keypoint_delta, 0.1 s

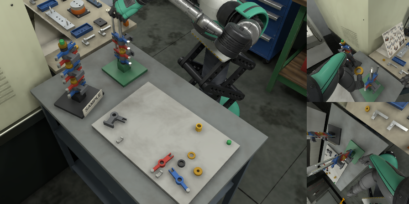R -140 832 1262, 51 17 -84, -42 90 -8, 96, tips 15 -12 123, 21 106 124, 4 106 125, -13 107 122, -28 104 102. L -134 720 1038, -20 89 42, 91 1 41, 16, tips 17 -25 107, 17 -66 109, 6 -46 62, -10 -43 56, -22 -42 50. Base. Camera 1079, -1 77 63, 100 1 0

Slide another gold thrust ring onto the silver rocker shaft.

R500500500t500500500r500500500l500500500 L484504518485499494513499506t500493496i502511494m500500500r500500500l500500500 B500500500
